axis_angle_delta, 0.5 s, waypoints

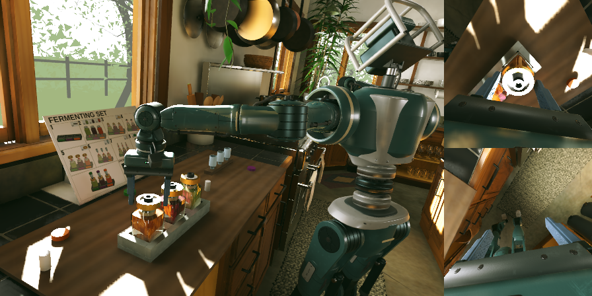R 364 -202 253, 0 0 -100, 0 -100 0, 110. L 52 751 140, -1 0 -100, 32 95 0, 71. Base. Camera -576 888 476, 85 -44 -28, -43 -90 11

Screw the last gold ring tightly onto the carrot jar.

right position: 0.0 0.0 0.1
left position: -0.1 0.0 0.1; rotation: 0.01 -0.01 1.00 43.1
base: 0.0 0.0 0.0
